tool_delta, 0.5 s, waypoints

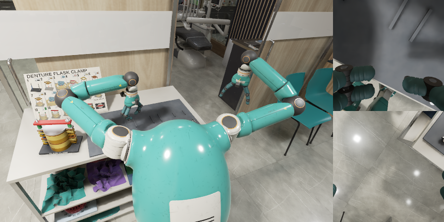R 427 548 870, 0 100 0, -88 0 48, 126, tips 0 -75 146, 12 74 147, -12 74 147. L -139 667 796, -1 100 0, 63 0 78, 29, tips 0 24 130, 12 -23 131, -12 -23 130. Base. Camera 810, 5 61 79, 100 -8 0

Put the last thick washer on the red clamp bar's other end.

R500500500500500500500 L379636583499499553500t500500500i500500500m500500500 B500500500
